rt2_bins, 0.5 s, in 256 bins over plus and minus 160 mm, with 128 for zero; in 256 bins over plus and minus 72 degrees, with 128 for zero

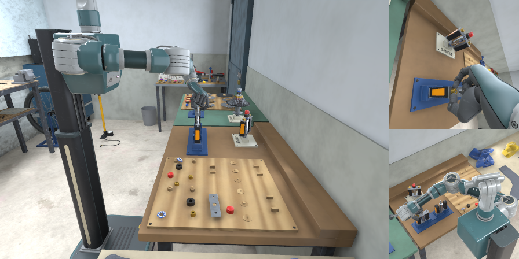R 444 180 106, -18 -30 -94, 85 -52 0, 3, tips 17 35 106, 20 60 108, 7 44 64, -9 41 57, -22 41 52. Base. Camera 498 -869 440, -6 92 -38, 100 7 1

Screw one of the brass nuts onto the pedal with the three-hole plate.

0 133 128 129 129 128 233 239 128 127 128 128 129 128 128 128 128 128 128 128 128 128 128 128 128 128
